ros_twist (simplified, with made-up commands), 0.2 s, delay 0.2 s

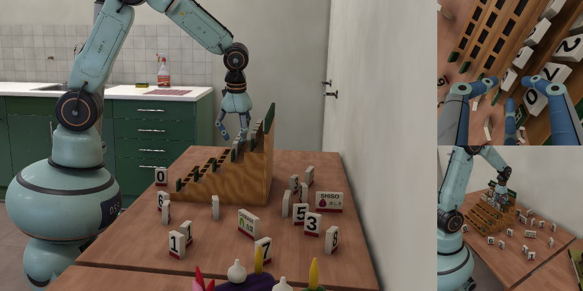R 415 154 1021, -1 19 -98, 100 4 0, 45, tips 0 -31 147, 26 15 147, -26 15 147. Base. Camera 613 -1229 1333, -18 96 -24, 98 18 0

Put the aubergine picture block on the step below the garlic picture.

twist: {linear: {x: 0.056, y: -0.220, z: 0.058}, angular: {x: -0.03, y: 0.02, z: -0.15}}
gripper: {position: 0.045}
thumb: {thumb_x: 0.000, thumb_y: 0.000, thumb_z: 0.000}
index: {index_x: 0.000, index_y: 0.000, index_z: 0.000}
middle: {middle_x: 0.000, middle_y: 0.000, middle_z: 0.000}
cmd_vel: {linear: {x: 0.000, y: 0.000}, angular: {z: 0.00}}
